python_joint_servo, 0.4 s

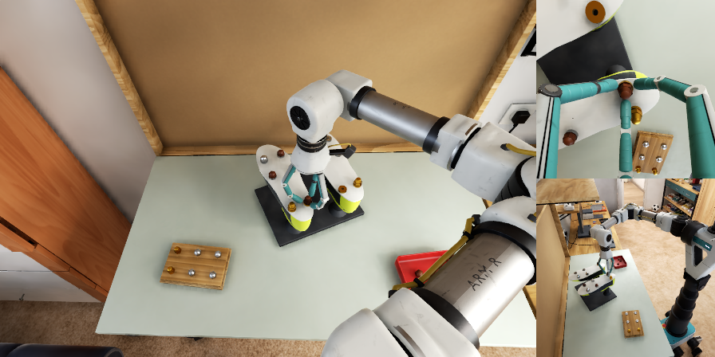R joints 92 71 -95 102 -91 85 71, 470 -348 184, 0 0 -100, -77 64 0, 25, tips 0 -19 199, 17 9 200, -17 10 200. Torso joints 382. Camera 39 -208 852, 61 -6 -79, -19 -98 -7
arm.servo_j([1.602, 1.243, -1.666, 1.786, -1.590, 1.482, 1.242])
arm.gripper.move(0.025)
arm.move_thumb(0.000, -0.019, 0.199)
arm.move_index(0.017, 0.009, 0.200)
arm.move_middle(-0.017, 0.010, 0.200)
torso.move(0.382)

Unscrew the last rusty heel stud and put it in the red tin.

arm.servo_j([1.623, 1.244, -1.690, 1.789, -1.588, 1.476, 2.298])
arm.gripper.move(0.023)
arm.move_thumb(0.000, -0.018, 0.200)
arm.move_index(0.014, 0.008, 0.200)
arm.move_middle(-0.014, 0.008, 0.200)
